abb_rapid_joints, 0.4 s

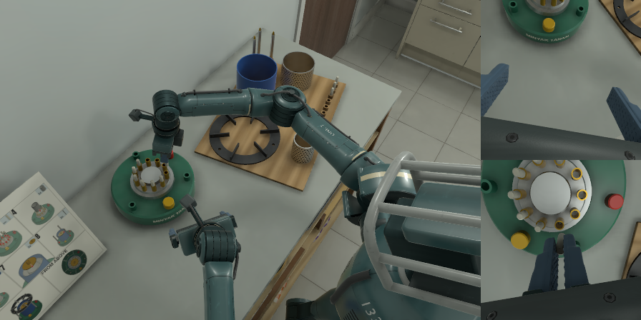R joints 98 49 -90 64 90 -90 18, 589 -389 177, 14 0 -99, -4 -100 0, 8. L joints 103 12 -86 94 -91 58 -159, 462 -142 260, 27 -59 -76, -91 -42 0, 110. Torso joints 376. Base. Camera 358 297 1127, 2 -59 -81, -100 -6 2
T_ROB_R: MoveAbsJ [97.9,48.6,-89.7,63.8,89.7,-90.3,17.7], vmax, fine, tool0;
T_ROB_R: g_MoveTo 8.4;
T_ROB_L: MoveAbsJ [102.9,12.0,-85.5,93.8,-90.5,57.5,-158.6], vmax, fine, tool0;
T_ROB_L: g_MoveTo 110.0;
Set_torso [376.2];
Set_base [0.0,0.0,0.0];

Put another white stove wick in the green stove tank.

T_ROB_R: MoveAbsJ [97.0,47.4,-89.7,62.6,89.4,-89.1,17.7], vmax, fine, tool0;
T_ROB_R: g_MoveTo 0.4;
